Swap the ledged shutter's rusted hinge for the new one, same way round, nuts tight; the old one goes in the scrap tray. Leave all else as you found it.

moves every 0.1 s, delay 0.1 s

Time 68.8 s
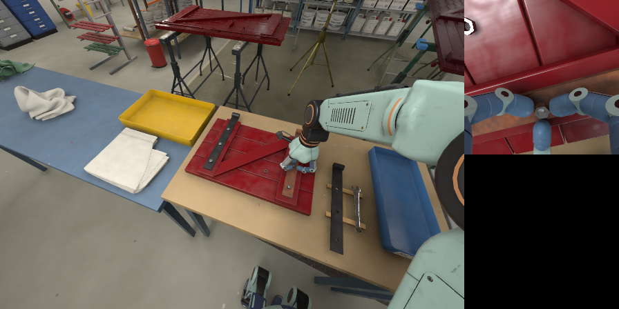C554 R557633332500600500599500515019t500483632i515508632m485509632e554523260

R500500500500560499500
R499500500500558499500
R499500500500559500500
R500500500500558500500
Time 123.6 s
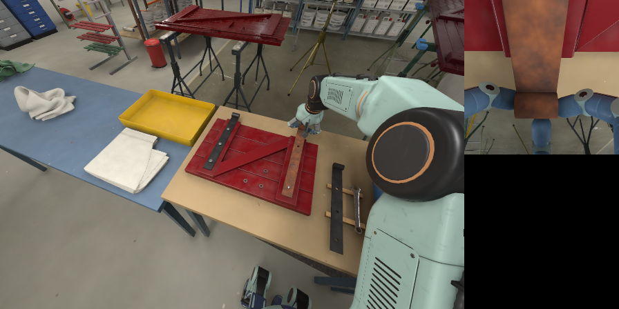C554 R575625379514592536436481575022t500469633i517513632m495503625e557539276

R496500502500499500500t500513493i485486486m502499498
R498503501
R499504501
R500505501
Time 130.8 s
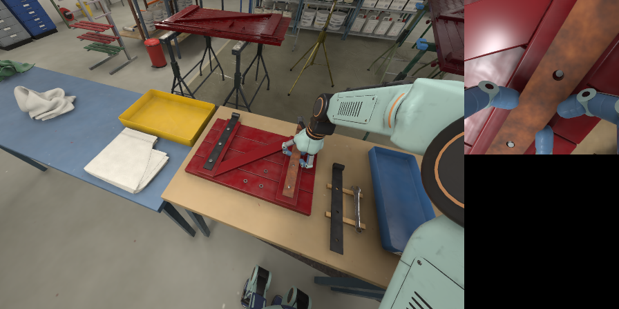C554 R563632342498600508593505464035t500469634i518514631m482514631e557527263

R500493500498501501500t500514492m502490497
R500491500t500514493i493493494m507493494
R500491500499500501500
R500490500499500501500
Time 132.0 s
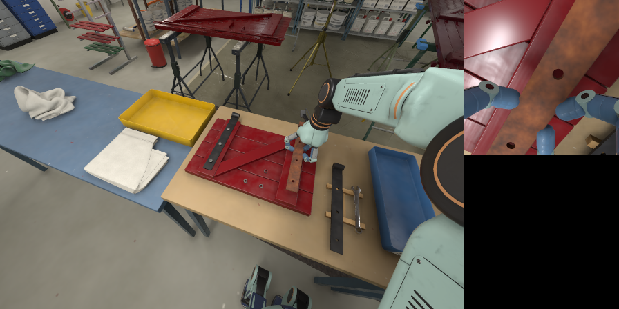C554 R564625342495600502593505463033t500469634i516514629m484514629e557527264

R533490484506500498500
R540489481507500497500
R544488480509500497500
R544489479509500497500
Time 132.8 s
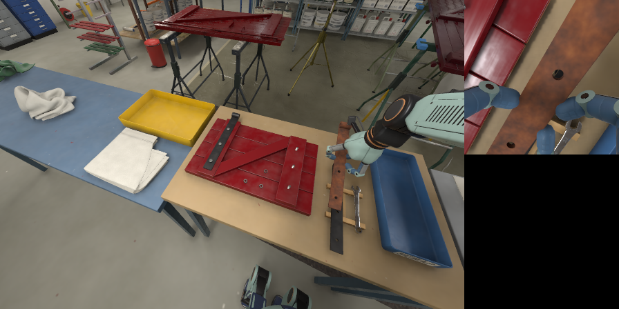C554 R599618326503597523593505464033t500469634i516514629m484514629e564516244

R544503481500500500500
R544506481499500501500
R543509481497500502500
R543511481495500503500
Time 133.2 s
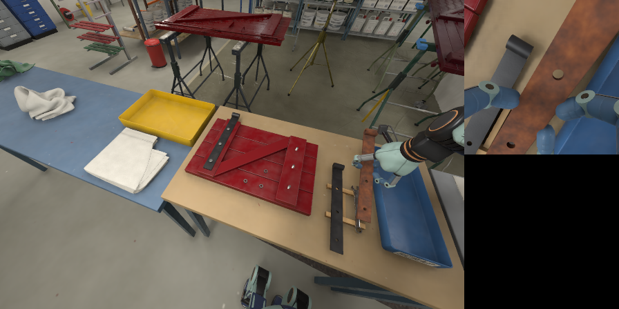C554 R615620319502597523593506464033t500469634i516514629m484514629e569518244

R543513481494500504500
R543515481493500504500
R540515483493499504500
R538514484494499503500
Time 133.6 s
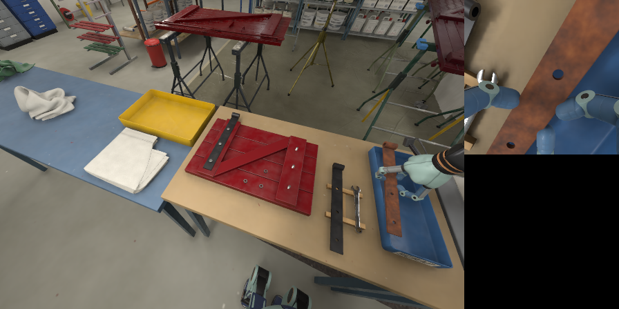C554 R634626310496599515593509464033t500469634i516514629m484514629e581525248

R530510487495500502500
R520507491496500502500
R510503495
R503500498
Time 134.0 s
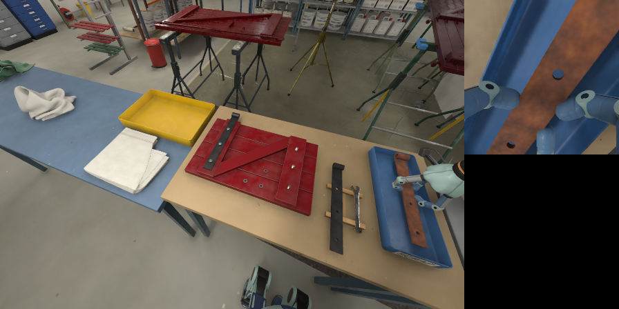C554 R647631304492599507593510464033t500469634i516514629m484514629e592533251

hold
hold
R502508502
R504517503
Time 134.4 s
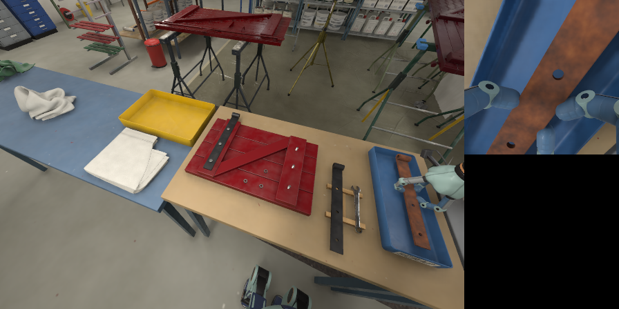C554 R648632304492599506593510464033t500469634i516514629m484514629e593534252

R503520502
R501519500
R500514499
R500508500
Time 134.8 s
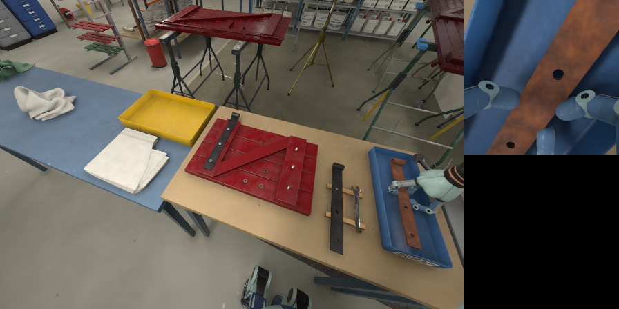C554 R650641304491599506593510464033t500469634i516514629m484514629e596538254

R500505500
R500504500
hold
R499500500
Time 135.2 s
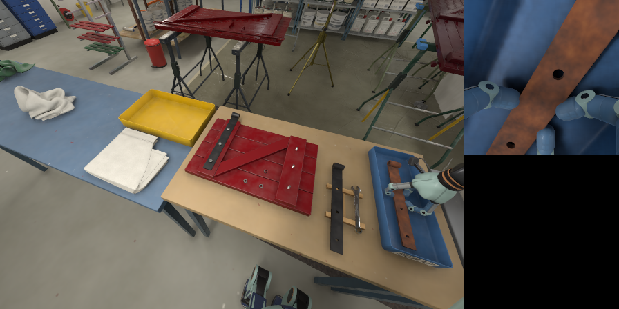C554 R650644304492599506593510464033t500469634i516514629m484514629e596539254

hold
hold
R500500499i495494496m505494496
Rt500510495i499496499m501496499
Rt500502500i507501504m493501504
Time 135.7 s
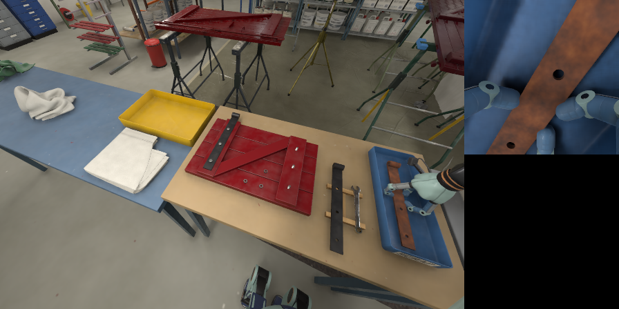C554 R650644304492599506593510464033t500469634i516514629m485514629e596539254

Rt500497501i513505507m487505507
Rt500496501i514505506m486505507
Ri514504506m485505507
Ri513502505m486503506
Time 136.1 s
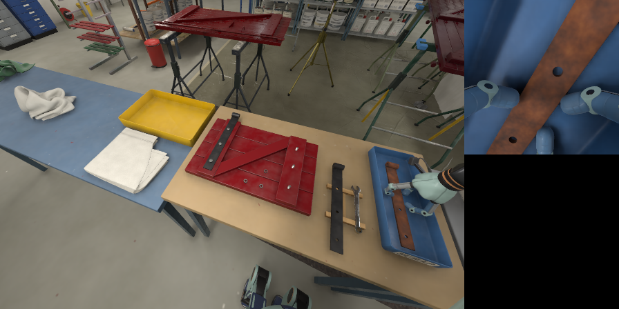C554 R650643304492599506593510464044t500467635i524517634m478517633e596539254

Ri511502504m486503505
Ri510502504m486503505
Rm486504504
Ri508503503m487504504
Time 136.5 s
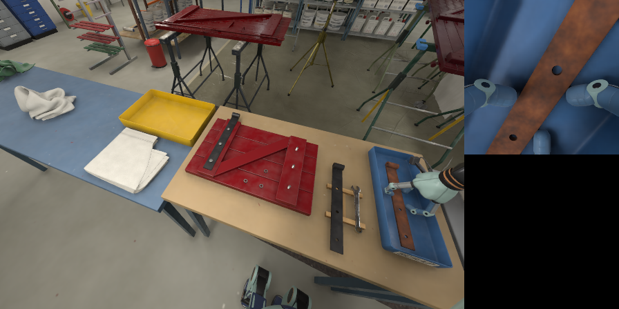C554 R650643304493600506593509464053t500465635i531517636m471517635e596538254

Ri507503503m488504505
R499504500
R499495500t500500501i506503503m490505505
R500484500i504503502
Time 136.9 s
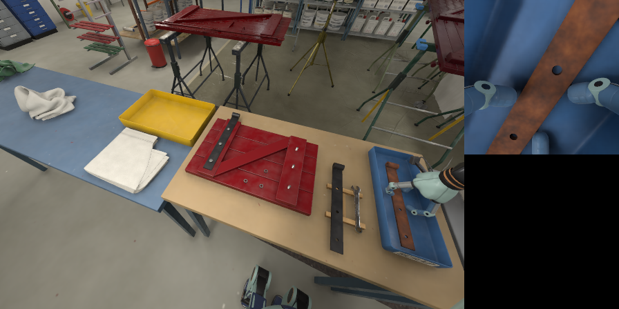C554 R650642304493600506593509464057t500465635i534518637m468517636e596538254

R500474500i497500499m497502501
R498470500501501500500i494498498m507498498
R491473500502501498500i494498498m509497497
R480478500504500495500m508497497
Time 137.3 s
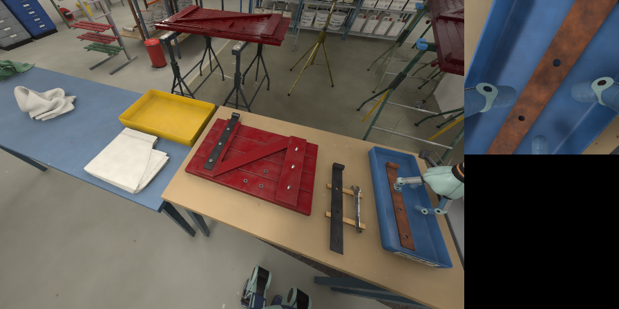C554 R649632304492599507593510463063t500465636i534519638m461521640e593534252

R463483499507501490500
R449487498508501486500
R442490498506501488500
R440494498503501492500
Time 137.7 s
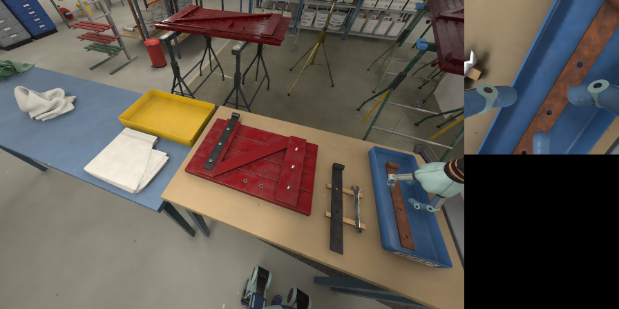C554 R632624304509598517593498463055t500465636i531518637m469518637e571517241

R441500499498500499500
R442505500492500505500
R447509501488500508500
R454511501488500510500
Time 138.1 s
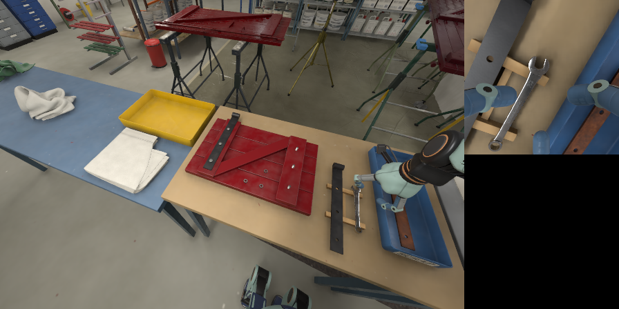C554 R605625304510599512593495462055t500465636i531518637m469518637e562513238

R469512500491500508500
R483512500495500505500
R493508500497500503500
hold
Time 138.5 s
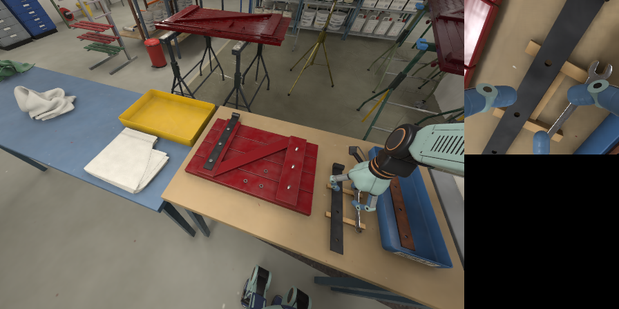C554 R593630303501600501593500463055t500465636i531518637m469518637e563515243

hold
hold
R501508497
R501517495501499500500
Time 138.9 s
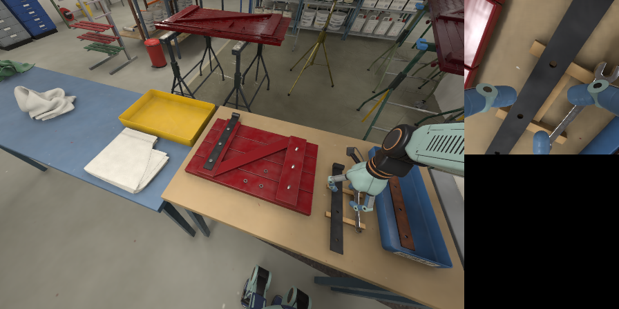C554 R593630303500600500593500463055t500465636i531518637m469518637e563516243

R500520496
R500519498500499500500
R500517499
R500515499
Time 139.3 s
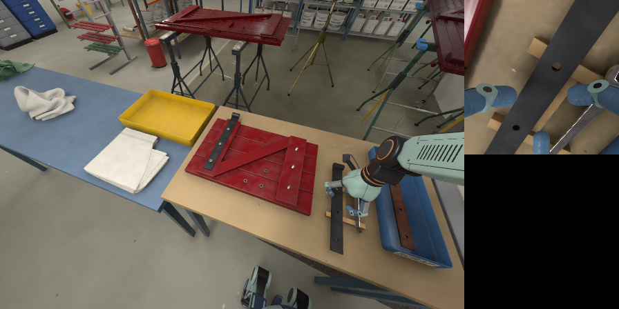C554 R593638302500600500593500464055t500465636i531518637m469518637e565517246

R500508500
hold
R500501500
hold
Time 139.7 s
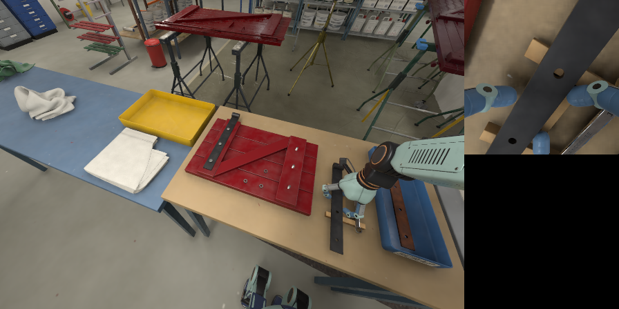C554 R593642302500600500593500464055t500465636i530518637m469518637e566518248

Rt500502499i496497496m505497496
R500501500500500502500t500507498i499499499m502499499
R500501500501500503500t500504500i494496498m506497498
R501501500501500503500t500507498i490494496m510494496
R501501500501500503500t500509496i486491493m514491493
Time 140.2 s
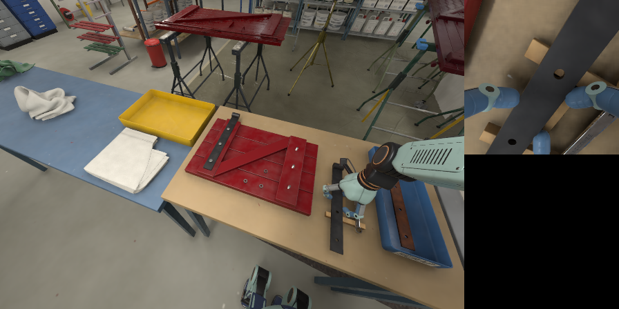C554 R593642302497600501593503464047t500468636i527516635m473516635e567519248

R500501500501500502500t500510496i490493495m510493495
Rt500513492i491491493m509492493
Rt500515491i494491495m507492495
R500498500t500515491m505491495
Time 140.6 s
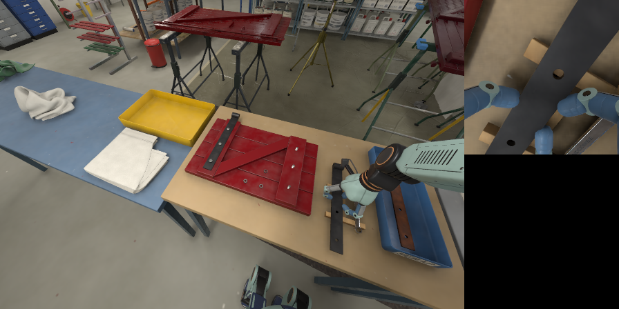C554 R593643302495600502593506464036t500469635i518514631m482514631e567519248

R500491500t500513492m504491496
R500484501
R497481506501500500500i496490496m503490497
R493479512502500500500
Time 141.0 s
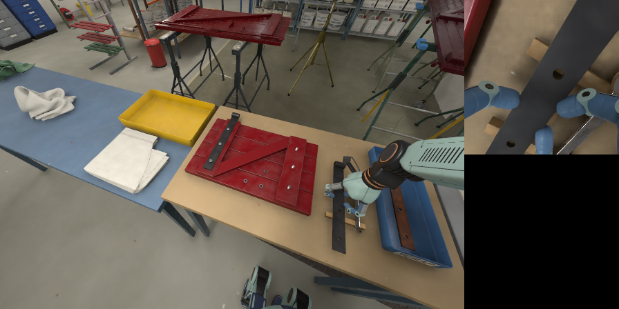C554 R593639302495600502593505464035t500469634i518514631m482514631e566518246

R487479520504501499500
R483478527505501499500t500514492i497490496
R482479530504500499500
R482482530504500499500i498490497m502490497
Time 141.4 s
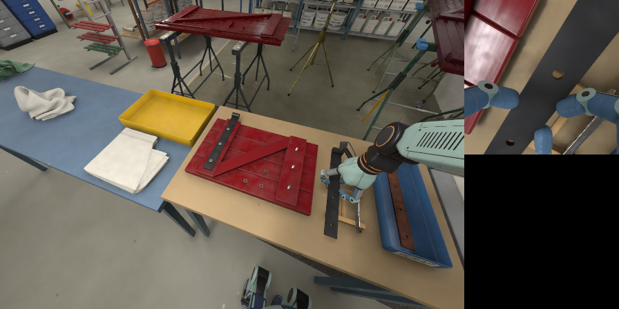C554 R587630312497600508593506464036t500468634i518513631m481513631e563516244

R483487530
R483491529
R484497528499500501500
R484501527497500501500i499489497m502490497
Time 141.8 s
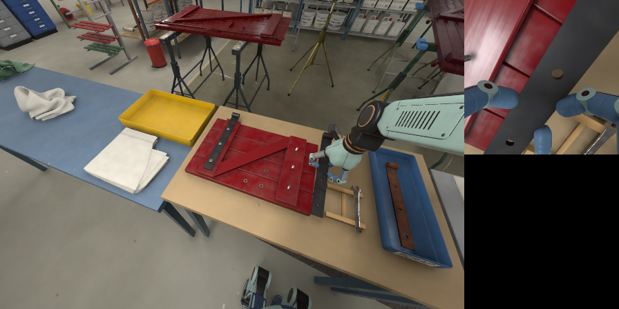C554 R580625325497599510593506464036t500468634i519513631m481512631e561517248

R484504528497500501500
R484506527497500502500
R486506524496500502500t500515493i491494494m509494494
R489504519497500501500
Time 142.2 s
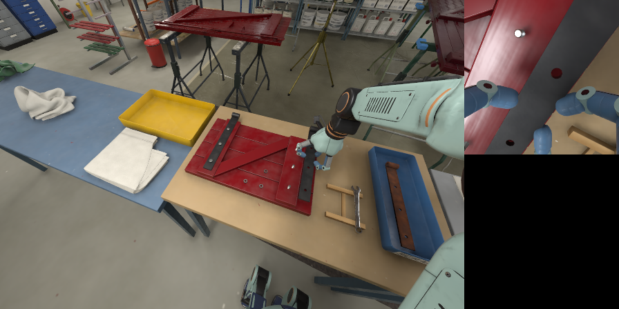C554 R573627337495600504593506463036t500467634i519512631m481512631e560524259

R494502510
hold
hold
hold
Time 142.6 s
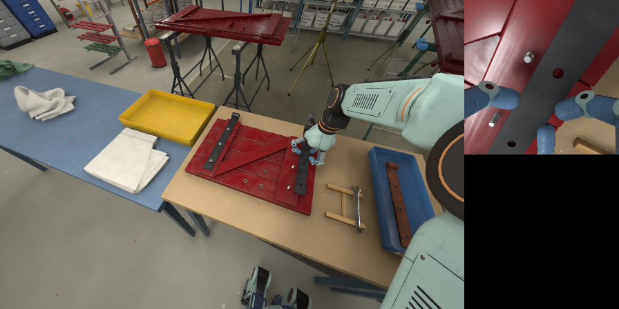C554 R571629341495600502593505463033t500469634i516514630m485514630e560528264

hold
R498499500
R495499500
R494499500500500499500
R495499501500500498500
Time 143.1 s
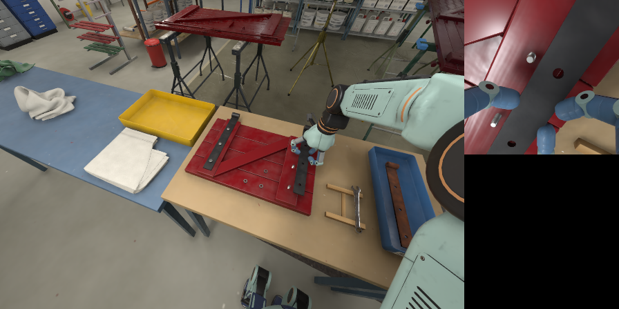C554 R570629341495600502593506463033t500469634i516514630m485514630e559528264

R495500501
R494500500500500499500
R494500500
R495499500501501499500
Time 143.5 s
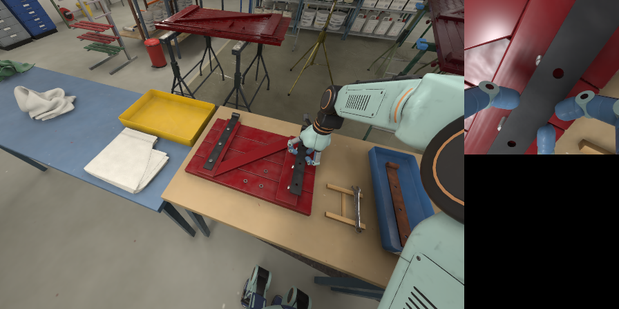C554 R567629341497600502593503463033t500469634i516514630m485514630e558528264

R495499500
R494499500500500499500
R494500500500500498500
R495501501
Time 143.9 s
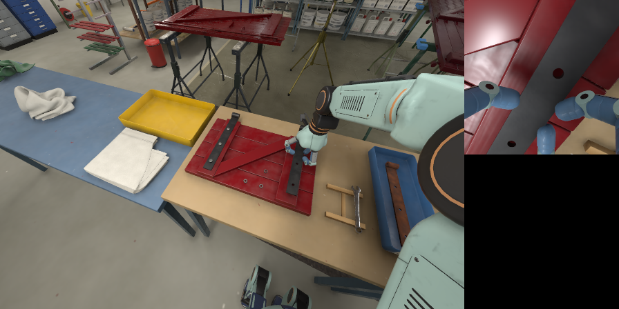C554 R565630342499600503593502462033t500469634i516514630m485514630e556527264

R497502500
R499503500
R500503500
R500503500
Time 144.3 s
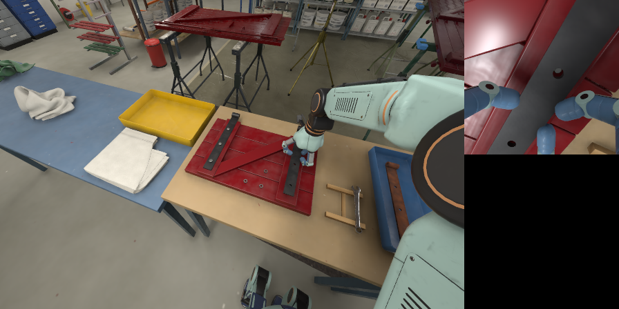C554 R564631342500600503593501462033t500469634i516514630m485514630e556528265

R500504499
R500504499
R500504500
R500504500
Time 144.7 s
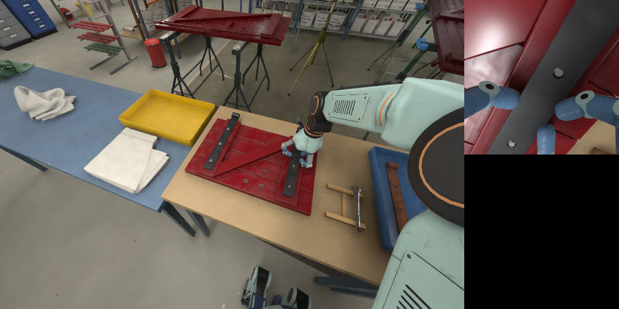C554 R564633342500600503593501462033t500469634i516514630m485514630e556528266

R500504500
R500504499
R500498500
hold
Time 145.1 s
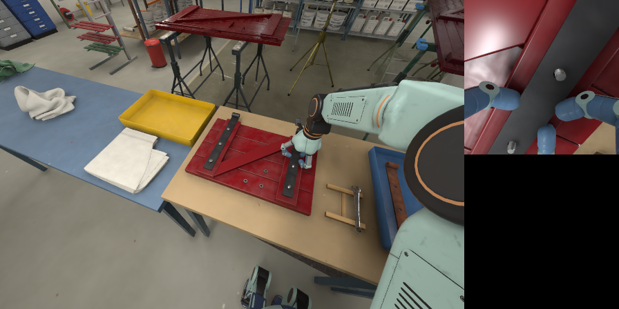C554 R563635342500600503593501462033t500469633i516514630m485514630e556529267

hold
R500499499
hold
hold
R500500500t500513494i494493496m505494496
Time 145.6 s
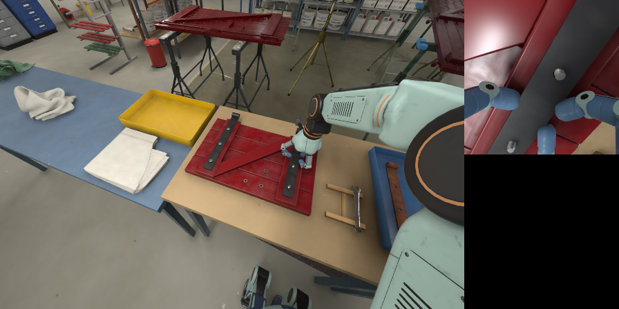C554 R563635342500600503593501462033t500469634i516514630m485514630e556529266

Rt500510496i498496498m502496498
Rt500503500i506500503m493499503
Rt500497502i512504506m486502506
Rt500496502i514504506m485502506
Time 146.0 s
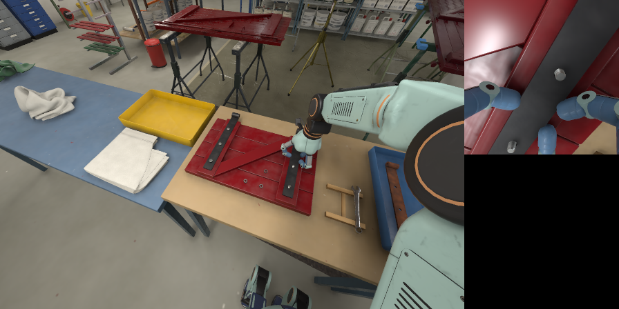C554 R563635342500600503593501462036t500469634i518516632m483516632e556529266

Rt500496501i512502504m487503505
Ri508501502m489503503
R500502499t500499500i506500501m491503503
Rt500501500i505500501m491503503
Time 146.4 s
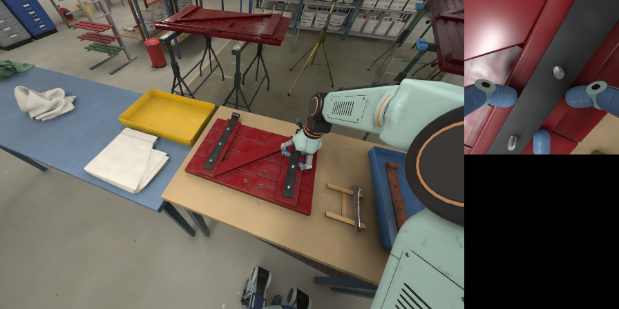C554 R564634342500600503593501462054t500465635i530517636m470517635e556529266

Rt500501500
R500501500
R500493500500499500500t500499501i501501501
R499483499500497500500i499501500
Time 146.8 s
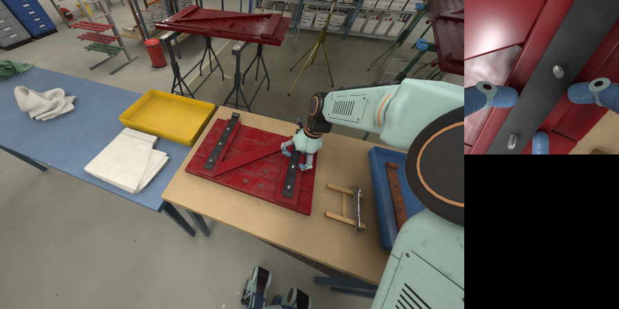C554 R564633342500600503593501462057t500466635i533517637m466518637e556529266

R494481498502488499500i497500500m502500500
R488485495503476498500i497500499m505498498
R482490493504464497500m506498498
R478492491506454496500
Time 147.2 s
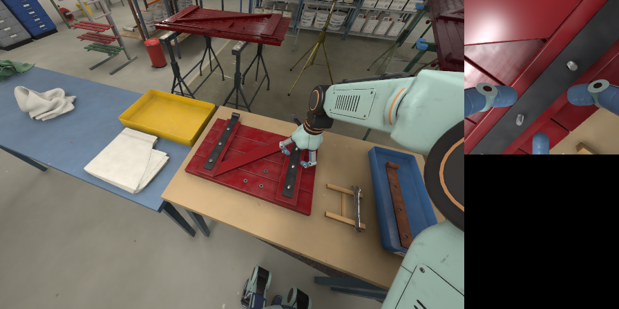C554 R559626340502600507600499496056t500465636i531518636m468518636e554523260

R477494490506450495500
R477494490506450494500
R477497491503450495500
R476500491499449495500
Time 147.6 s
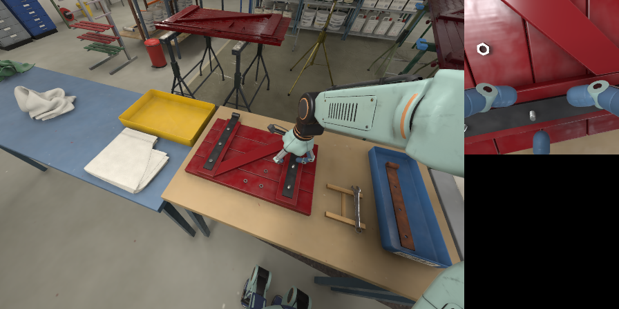C554 R550624337502599516580489559054t500465636i530518636m469518636e551519254

R477503492496451495500
R477505492493450495500
R477506492492451496500
R478506492492452498500
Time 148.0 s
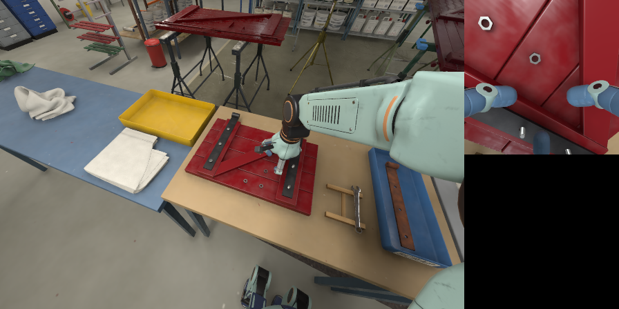C554 R538626332500600508506492599054t500465636i530518636m469517636e548519254

R482507493493461499500
R487509495495472499500
R492514497497484499500
R497518499499494500500
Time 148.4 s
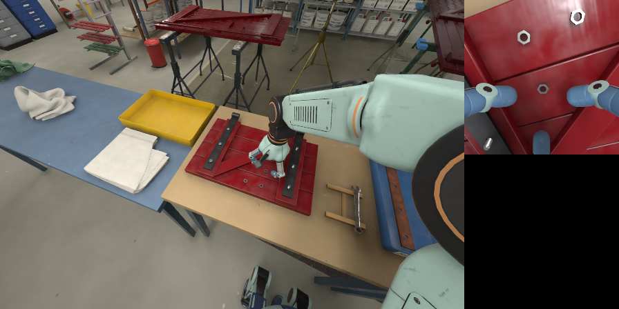C554 R532630330500600500462500593054t500465636i530518636m469517636e545522259

R500513500
R501504500500500500500
hold
hold
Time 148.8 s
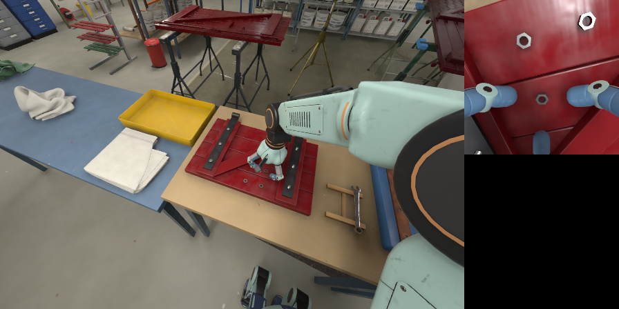C554 R532633330500600500461500592054t500465636i530518636m469517636e545523260

R500502500t500501499i496497497m504498497
R500503500t500511497i489493497m511494497
R500504500500499500500
R500504500t500508498i494497499m508495499
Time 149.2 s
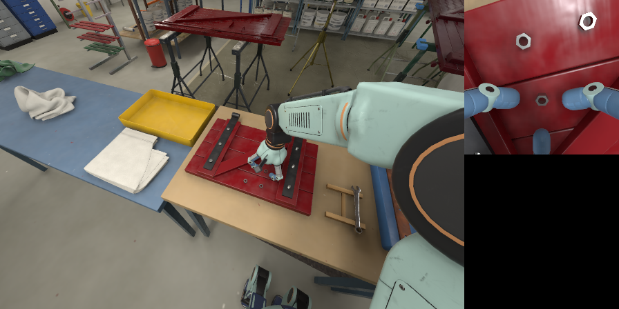C554 R532634330500600500461500592040t500471634i524514634m476514634e545523260

R500504500t500504499i495497499m505497499
R500505501
R500506501t500505499i498499499m501499499
R500507500t500507498i496497497m505497497
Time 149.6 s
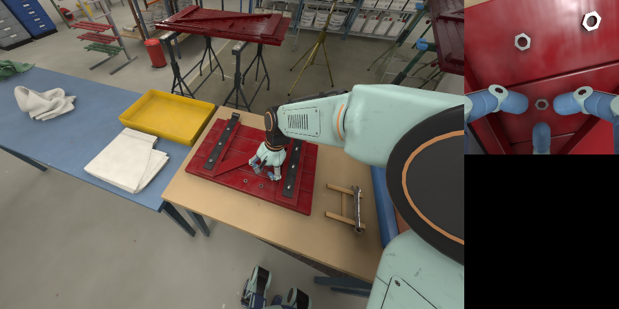C554 R532636330500600500460500592027t500477633i518510633m482510633e545524262

R500508499500499501500t500501499i497498499m503499499
R500507500t500503498i493496497m507496497
R500504500t500499501i501501502m498501502
hold
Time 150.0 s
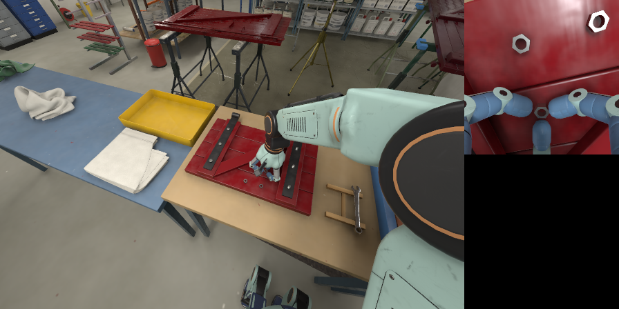C554 R532639330500600500459500591016t500482631i513507630m487508630e545525263

hold
hold
Rt500505500i496498500m504498500
hold
Rt500505500i496497500m505497500
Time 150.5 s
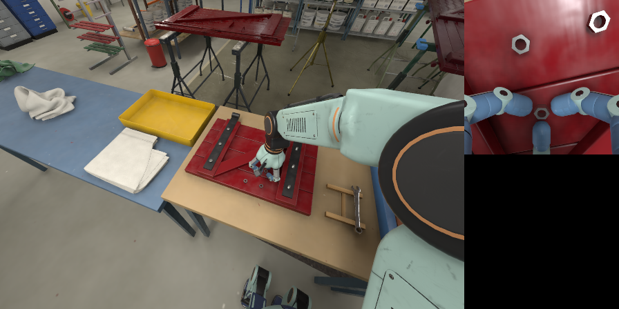C554 R532639330499600500459500591020t500482632i516509633m484509633e545525263

Rt500504500i496497500m504497500
Rt500504500i496497500m504497500
Rt500499500i498499500m501500500
Rt500502498i496498497m504498497
